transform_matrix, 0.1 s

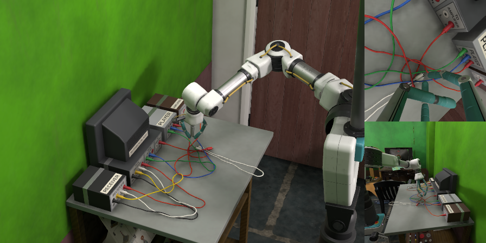R 658 -241 79, 17 -32 -93, 28 -89 35, 40, tips 0 53 154, 11 7 200, -12 6 200. Base. Camera -83 1517 1454, 34 -76 -56, -92 -40 -1
matrix: 0.946 0.277 0.169 0.658 0.318 -0.894 -0.316 -0.241 0.063 0.353 -0.934 0.079; gripper: 0.040; thumb: 0.000 0.053 0.154; index: 0.011 0.007 0.200; middle: -0.012 0.006 0.200
base: 0.000 0.000 0.000

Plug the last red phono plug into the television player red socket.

matrix: 0.991 0.100 0.086 0.646 0.123 -0.939 -0.322 -0.246 0.049 0.330 -0.943 0.078; index: 0.012 0.007 0.200
